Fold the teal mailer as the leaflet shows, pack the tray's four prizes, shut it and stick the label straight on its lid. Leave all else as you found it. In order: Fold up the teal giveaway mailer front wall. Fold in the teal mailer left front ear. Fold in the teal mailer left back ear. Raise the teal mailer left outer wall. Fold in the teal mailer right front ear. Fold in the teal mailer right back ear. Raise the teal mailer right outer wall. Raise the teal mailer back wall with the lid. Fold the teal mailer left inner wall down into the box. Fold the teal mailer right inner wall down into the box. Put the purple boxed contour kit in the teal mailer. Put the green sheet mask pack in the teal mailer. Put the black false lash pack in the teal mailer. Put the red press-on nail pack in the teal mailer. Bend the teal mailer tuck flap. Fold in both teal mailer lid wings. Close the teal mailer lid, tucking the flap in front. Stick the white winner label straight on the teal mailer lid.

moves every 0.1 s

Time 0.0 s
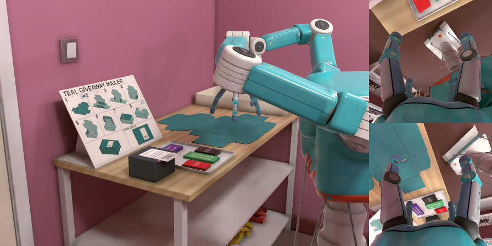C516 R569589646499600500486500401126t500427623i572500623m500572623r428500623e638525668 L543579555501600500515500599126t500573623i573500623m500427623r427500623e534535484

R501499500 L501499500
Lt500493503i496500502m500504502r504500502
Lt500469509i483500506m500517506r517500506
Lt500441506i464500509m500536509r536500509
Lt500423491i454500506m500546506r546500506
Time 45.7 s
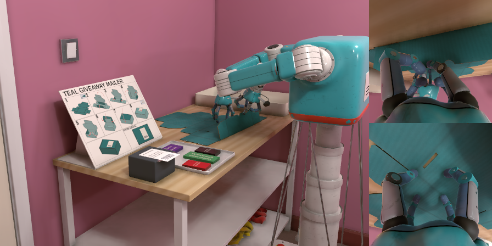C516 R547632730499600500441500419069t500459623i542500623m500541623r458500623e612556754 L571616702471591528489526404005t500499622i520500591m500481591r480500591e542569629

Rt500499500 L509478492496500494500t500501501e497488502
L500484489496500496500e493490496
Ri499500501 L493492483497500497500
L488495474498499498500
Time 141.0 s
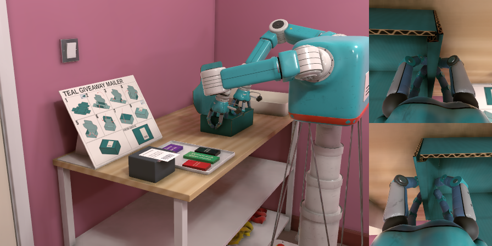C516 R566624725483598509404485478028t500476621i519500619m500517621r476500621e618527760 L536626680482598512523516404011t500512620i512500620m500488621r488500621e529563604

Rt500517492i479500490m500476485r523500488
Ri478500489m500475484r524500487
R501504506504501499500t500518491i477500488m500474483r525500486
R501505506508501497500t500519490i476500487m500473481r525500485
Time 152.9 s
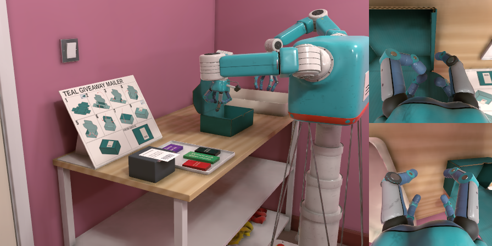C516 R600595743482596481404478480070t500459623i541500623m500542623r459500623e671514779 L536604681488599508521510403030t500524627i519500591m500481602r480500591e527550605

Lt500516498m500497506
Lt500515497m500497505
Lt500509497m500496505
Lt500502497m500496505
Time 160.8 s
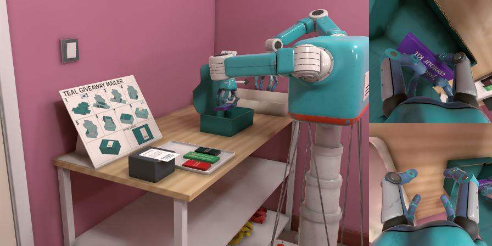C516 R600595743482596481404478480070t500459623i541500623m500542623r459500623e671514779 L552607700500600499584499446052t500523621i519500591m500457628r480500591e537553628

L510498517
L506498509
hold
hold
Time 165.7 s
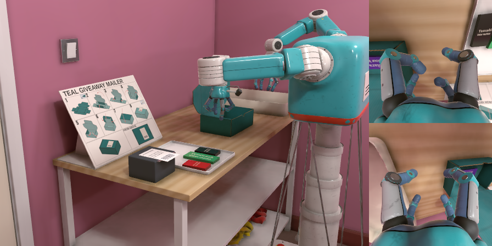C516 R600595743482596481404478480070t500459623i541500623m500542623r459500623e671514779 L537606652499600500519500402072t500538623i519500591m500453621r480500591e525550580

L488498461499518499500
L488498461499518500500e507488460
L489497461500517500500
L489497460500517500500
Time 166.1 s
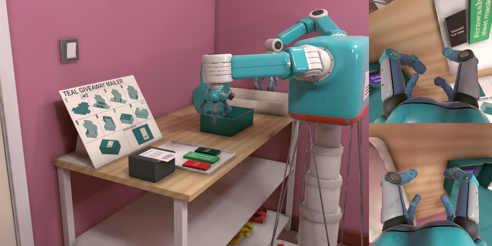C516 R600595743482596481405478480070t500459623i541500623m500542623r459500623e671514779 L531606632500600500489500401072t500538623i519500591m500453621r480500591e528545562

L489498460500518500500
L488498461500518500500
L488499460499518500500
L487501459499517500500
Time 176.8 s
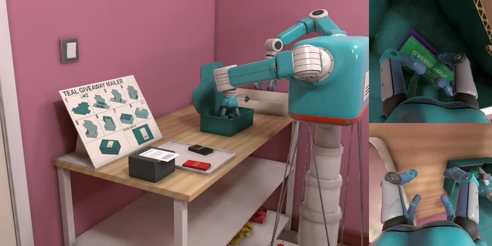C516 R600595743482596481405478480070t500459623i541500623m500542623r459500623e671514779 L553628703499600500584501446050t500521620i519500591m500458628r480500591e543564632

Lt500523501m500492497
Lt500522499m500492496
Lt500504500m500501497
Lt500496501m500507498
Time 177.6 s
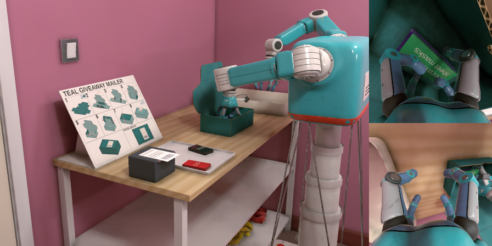C516 R600595743482596481404478480070t500459623i541500623m500542623r459500623e671514779 L553628703500600500584500446067t500540623i519500591m500459623r480500591e543564632

hold
L501490500
L501479499
L501469499
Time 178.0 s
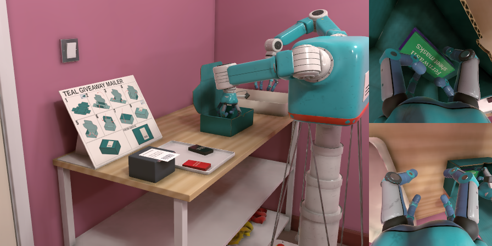C516 R600595743482596481404478480070t500459623i541500623m500542623r459500623e671514779 L553622703500600500584500446067t500540623i519500591m500460623r480500591e542562631

L500465497500502499500
L496465489500508500500
L493471479499513500500
L491480475499516500500e484487477
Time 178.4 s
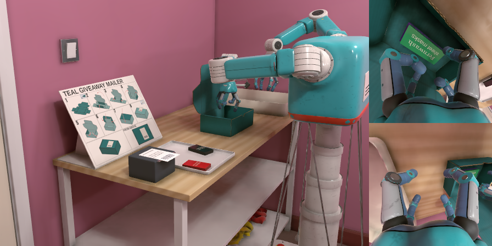C516 R600595743482596481405478480070t500459623i541500623m500542623r459500623e671514779 L551610698500600500578500437067t500540623i519500591m500460623r480500591e537556627

L491489473500517500500e485492476
L491496472500517499500e486496473
L490498472499518499500e488499474
L490498473499518500500e490499475
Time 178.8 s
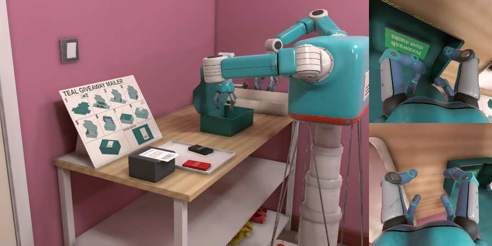C516 R600595743482596481404478480070t500459623i541500623m500542623r459500623e671514779 L546607685500600500555500417067t500540623i519500591m500460623r480500591e531553615

L491498473500518500500
L491498472500517500500
L490498472500517500500
L490498473499518500500
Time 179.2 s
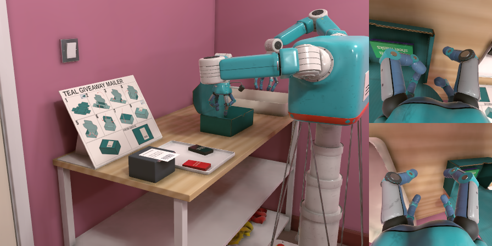C516 R600595743482596481404478480070t500459623i541500623m500542623r459500623e671514779 L541607673500600500531500405067t500540623i519500591m500460623r480500591e527552603

L490498473499518500500
L491497473500517500500
L491497473500517499500
L491498473499518499500
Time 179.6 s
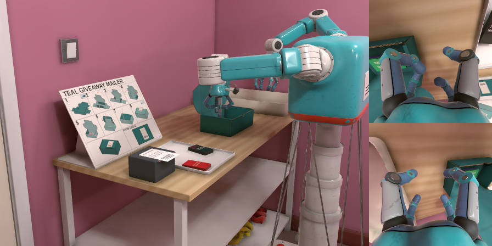C516 R600595743482596481404478480070t500459623i541500623m500542623r459500623e671514779 L537606661500600500504500400067t500540623i519500591m500460623r480500591e525551591

L490498473499518500500
L490498473500517500500
L490498472500517500500
L491497472500518500500
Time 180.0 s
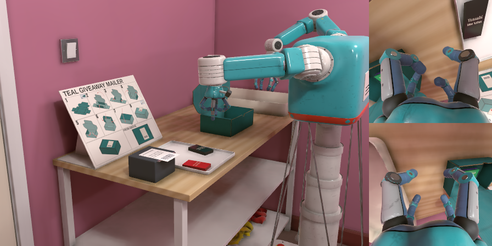C516 R600595743482596481404478480070t500459623i541500623m500542623r459500623e671514779 L532606649500600500477500403067t500540623i519500591m500460623r480500591e525549578

L491498473500518500500
L490498473500518500500
L490498472499517500500
L490499471499517500500
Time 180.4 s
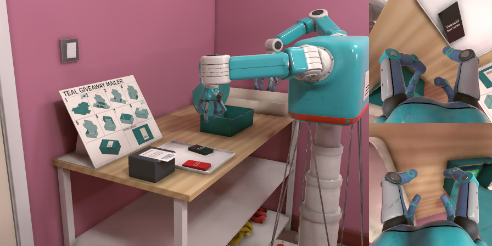C516 R600595743482596481404478480070t500459623i541500623m500542623r459500623e671514779 L527606637500600500452500412067t500540623i519500591m500460623r480500591e527547566

L489501471500517500500
L487507469500516500500
L487512470500514500500
L488517475500509500500
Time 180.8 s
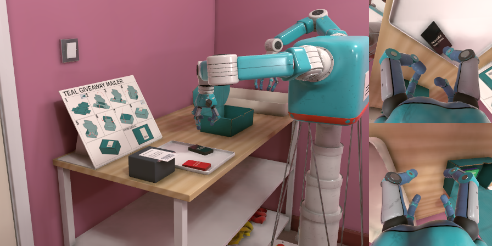C516 R600595743482596481405478480070t500459623i541500623m500542623r459500623e671514779 L522609625500600500435500424067t500540623i519500591m500460623r480500591e531545554

L490519481
L492517486
L494513489e503501494
L497507494e501499498
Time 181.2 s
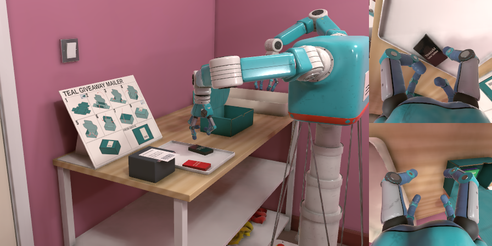C516 R600595743482596481404478480070t500459623i541500623m500542623r459500623e671514779 L518617619500600500433500426067t500540623i519500591m500460623r480500591e534547549

hold
hold
hold
L501499499
L502500499
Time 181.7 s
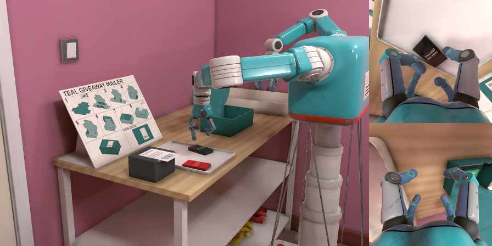C516 R600595743482596481405478480070t500459623i541500623m500542623r459500623e671514779 L518618618500600500433500426067t500540623i519500591m500460623r480500591e534546549

L505504497500501500500
L508508494
L510512491
L511514491
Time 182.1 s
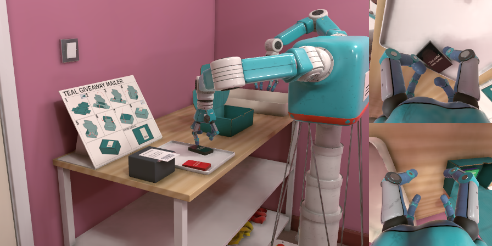C516 R600595743482596481404478480070t500459623i541500623m500542623r459500623e671514779 L522622616500600500432500426067t500540623i519500591m500460623r480500591e535548547

L509514493500501500500
L504514496
L502512498
L501509499
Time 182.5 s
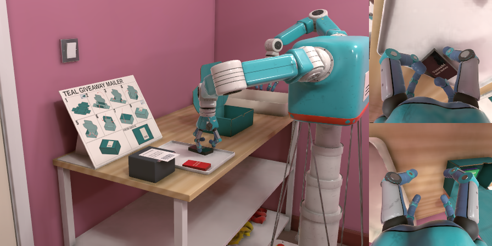C516 R600595743482596481404478480070t500459623i541500623m500542623r459500623e671514779 L523629614500600500432500427067t500540623i519500591m500460623r480500591e536550546

L499507498
L498505497
L497503496
L497501496m500498501
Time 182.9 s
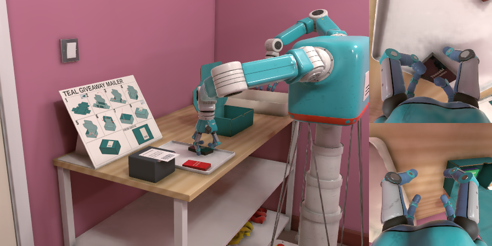C516 R600595743482596481404478480070t500459623i541500623m500542623r459500623e671514779 L522631613500600500432500427066t500540623i519500591m500461623r480500591e536551546

L496499498500504500500m500499500
L495498499500509500500
L495498500500511500500
L496499501500510500500
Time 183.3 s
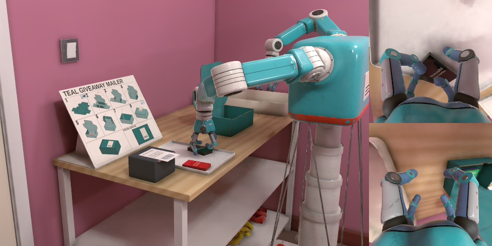C516 R600595743482596481404478480070t500459623i541500623m500542623r459500623e671514779 L520631612500600500424500435067t500540623i519500591m500460623r480500591e536551546

L498499503500506500500
L500498504
L498499507
L494499510
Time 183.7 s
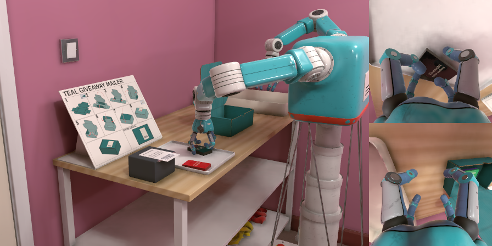C516 R600595743482596481405478480070t500459623i541500623m500542623r459500623e671514779 L519631615500600500421500439067t500540623i519500591m500460623r480500591e535552548

L493499510
L494500509
L497500505
Lm500499501
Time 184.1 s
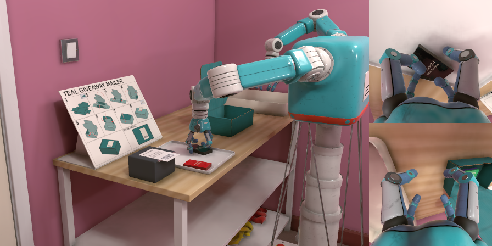C516 R600595743482596481405478480070t500459623i541500623m500542623r459500623e671514779 L516631618500600500421500439066t500540623i519500591m500461623r480500591e533554551

L500499500
hold
Lt500491500
Lt500487500m500513500
Lt500488500m500511501
hold
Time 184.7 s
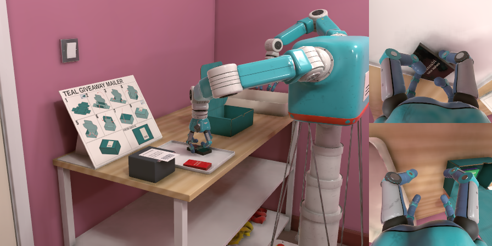C516 R600595743482596481404478480070t500459623i541500623m500542623r459500623e671514779 L516631618500600500421500439052t500531623i519500591m500465624r480500591e533554551

Lt500497500m500505501
Lt500495499
Lt500493498
Lt500491497
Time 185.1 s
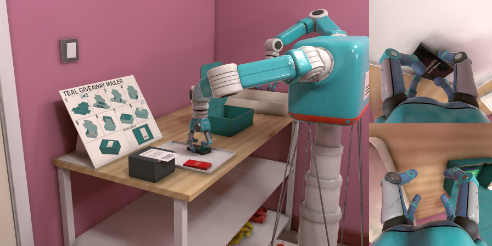C516 R600595743482596481405478480070t500459623i541500623m500542623r459500623e671514779 L516631618500600500421501439047t500528624i519500591m500468625r480500591e533553551

Lt500488494
Lt500486492
Lt500487492
Lt500488492
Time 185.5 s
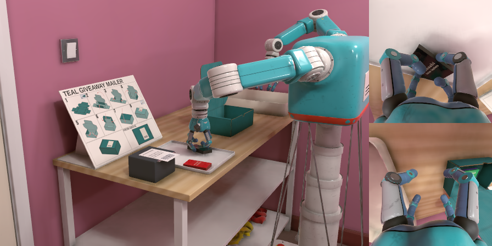C516 R600595743482596481405478480070t500459623i541500623m500542623r459500623e671514779 L516631618500600501421501439045t500522620i519500591m500464626r480500591e533553551

Lt500489493
L501500500
L502492500
L502483501
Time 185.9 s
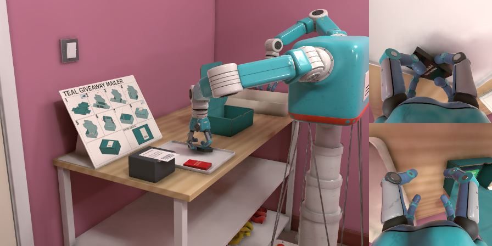C516 R600595743482596481404478480070t500459623i541500623m500542623r459500623e671514779 L516630618500600500421501439045t500519617i519500591m500461627r480500591e533553551

L503476505500495501500t500503502
L505475510500488501500t500503501
L506480514500485500500t500502497
L507486517500484500500t500502497
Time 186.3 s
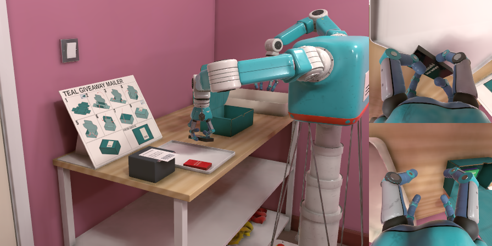C516 R600595743482596481405478480070t500459623i541500623m500542623r459500623e671514779 L518620622500600500430500428046t500524618i519500591m500464626r480500591e532550553

L508490517500482500500t500501497
L508491517500482500500t500497496e494499515
L508492517500483500500
L508492517500483500500
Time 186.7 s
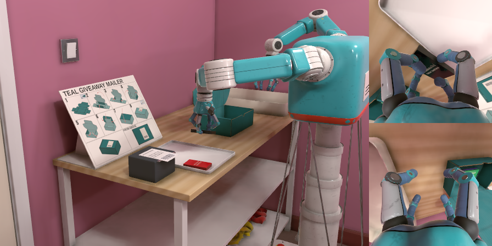C516 R600595743482596481405478480070t500459623i541500623m500542623r459500623e671514779 L521617630500600500452500412045t500525615i519500591m500466626r480500591e530550559

L508492517500482500500
L507492517500482500500
L507492517500483500500
L508492517501483500500
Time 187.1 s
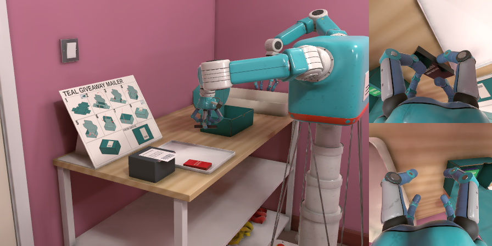C516 R600595743482596481404478480070t500459623i541500623m500542623r459500623e671514779 L524614637500600500474500403045t500524614i519500591m500466626r480500591e528551566

L508492517501482500500
L508492517500482500500
L508492517500483500500
L508492518500483501500
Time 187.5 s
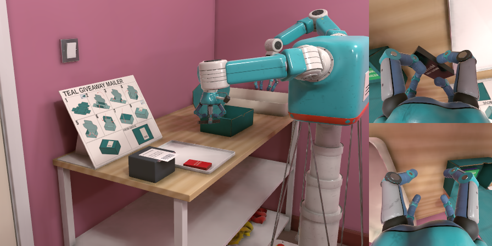C516 R600595743482596481404478480070t500459623i541500623m500542623r459500623e671514779 L527611644500600500501500400045t500524614i519500591m500465626r480500591e526552573

L509492519500483501500
L510493520500483500500
L511493523500482500500
L512494527500482500500
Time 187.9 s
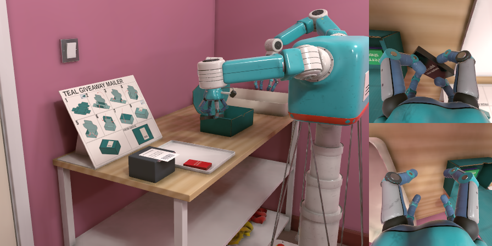C516 R600595743482596481404478480070t500459623i541500623m500542623r459500623e671514779 L532608655500600499531499405045t500524614i519500591m500466626r480500591e525553582

L515495533501483500500e500499533
L518497538501483500500e503501541
L520498542500484501500
L520498543500484501500
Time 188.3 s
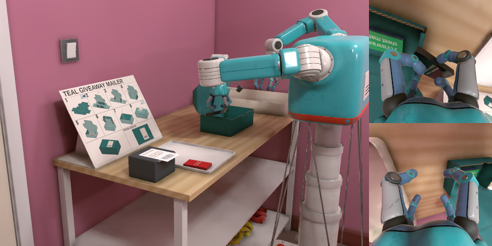C516 R600595743482596481405478480070t500459623i541500623m500542623r459500623e671514779 L539607671500600500554500416045t500524614i519500591m500465626r480500591e526553600

L520498543501484500500
L520498542501485500500
L519498539501486501500
L517498536500487501500
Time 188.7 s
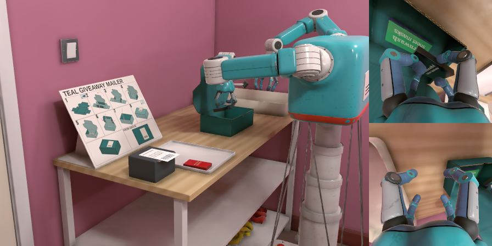C516 R600595743482596481404478480070t500459623i541500623m500542623r459500623e671514779 L548607690500600500572500431045t500524614i519500591m500466626r480500591e533555619

L515498531500488500500
L513498526501490500500
L510498522501492500500
L508499517501494500500
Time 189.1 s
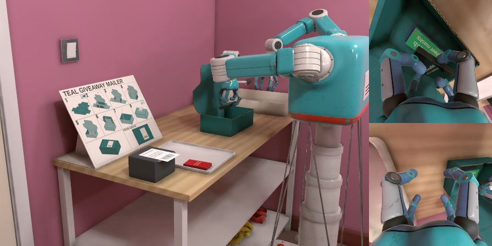C516 R600595743482596481404478480070t500459623i541500623m500542623r459500623e671514779 L553607702500600499582499443045t500524614i519500591m500466626r480500591e540555631

L505499509
L502498502500499501500
hold
hold
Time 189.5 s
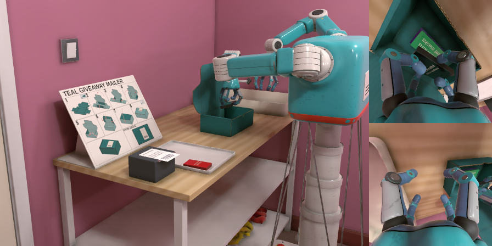C516 R600595743482596481404478480070t500459623i541500623m500542623r459500623e671514779 L555607705500600500584500446045t500524614i519500591m500465626r480500591e541554633

L501508500e500502499
L501517500e501507499
L501523499e502512499
L501526499
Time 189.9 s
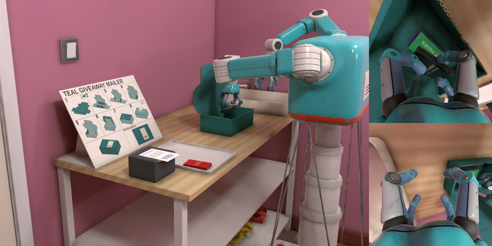C516 R600595743482596481404478480070t500459623i541500623m500542623r459500623e671514779 L555614705500600499584500446045t500524614i519500591m500466626r480500591e542557633

L501524500
L500521500
L500515499
L501510499
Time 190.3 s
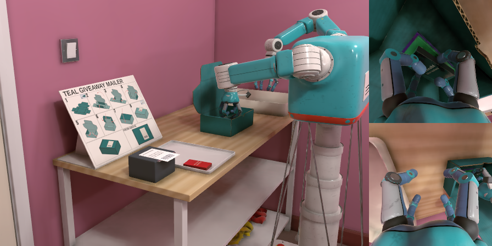C516 R600595743482596481404478480070t500459623i541500623m500542623r459500623e671514779 L555623705500600499584500446045t500524614i519500591m500465626r480500591e543562633

L501505500
hold
hold
Lt500509503m500495499
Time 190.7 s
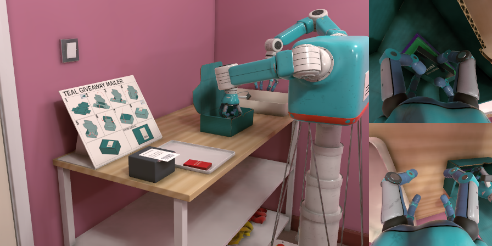C516 R600595743482596481404478480070t500459623i541500623m500542623r459500623e671514779 L555625705500600500584500446045t500524614i519500591m500466626r480500591e544563633

Lt500516505m500492497
Lt500520505
Lt500508503m500494497
Lt500499502m500499499
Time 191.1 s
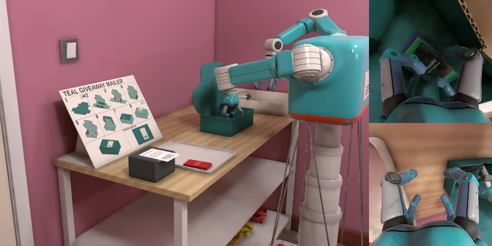C516 R600595743482596481404478480070t500459623i541500623m500542623r459500623e671514779 L555625705500600500584500446070t500542620i519500591m500459623r480500591e544563633

Lt500496502m500501500
Lt500500503
hold
Lm500501500
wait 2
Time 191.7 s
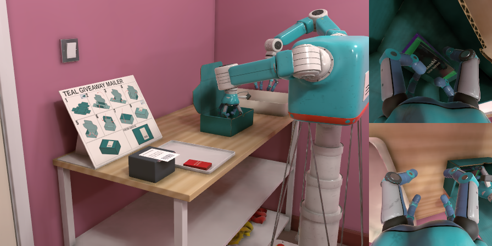C516 R600595743482596481404478480070t500459623i541500623m500542623r459500623e671514779 L555625705500600500584500446067t500540623i519500591m500460623r480500591e544563633

L501490499
L501479499
L500470498
L499466494500502499500
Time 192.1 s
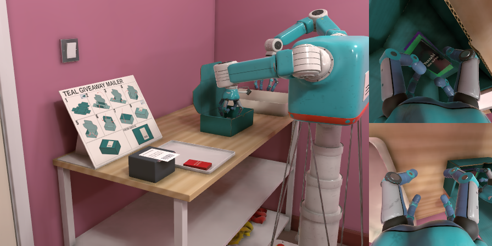C516 R600595743482596481404478480070t500459623i541500623m500542623r459500623e671514779 L555617704500600500584500446067t500540623i519500591m500460623r480500591e542560633

L495470481500507499500
L491477467500512500500e477486469
L488486458500515500500e476491462
L487493455499516500500
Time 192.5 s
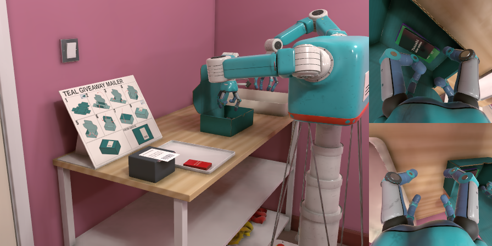C516 R600595743482596481404478480070t500459623i541500623m500542623r459500623e671514779 L551608692500600500574500433067t500540623i519500591m500460623r480500591e533554621

L487498454499516500500
L487498453500516499500
L487498453500517499500
L488498454499517500500
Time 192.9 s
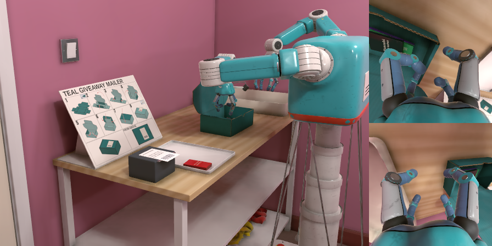C516 R600595743482596481405478480070t500459623i541500623m500542623r459500623e671514779 L545607674500600501558500418067t500540623i519500591m500460623r480500591e526554600

L488498455499516500500
L487497455499516500500
L487498454499516500500
L487498454500516500500
